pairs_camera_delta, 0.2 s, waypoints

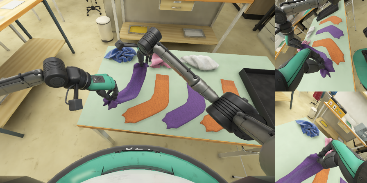R 19 -147 590, 0 54 84, -4 -84 54, 0, tips 16 36 124, 21 49 125, 8 50 125, -12 47 122, -28 49 109. L -114 27 480, 0 54 84, -88 39 -26, 0, tips 17 -44 125, 23 -56 126, 9 -53 127, -12 -47 121, -27 -49 110. Base. Head 0 54. Camera 1371, 0 -54 -84

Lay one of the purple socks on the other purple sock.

R: position x=+76 y=+9 z=-6 rotation rx=-0.2 ry=+0.1 rz=+0.0 thumb thumb_x=+5 thumb_y=+40 thumb_z=-22 index index_x=-2 index_y=-22 index_z=-11 middle middle_x=-3 middle_y=-11 middle_z=-6 ring ring_x=+0 ring_y=+0 ring_z=+0 little little_x=+0 little_y=+1 little_z=+0 | L: position x=+75 y=+9 z=-6 rotation rx=+0.1 ry=+0.0 rz=+0.0 grip=+1 thumb thumb_x=+4 thumb_y=-42 thumb_z=-24 index index_x=-4 index_y=+22 index_z=-10 middle middle_x=-4 middle_y=+15 middle_z=-8 ring ring_x=+0 ring_y=-1 ring_z=+1 little little_x=-1 little_y=+0 little_z=+0 | base forward=+1 left=+0 turn_left=+0.0 | head pan=+0.0 tilt=-0.2
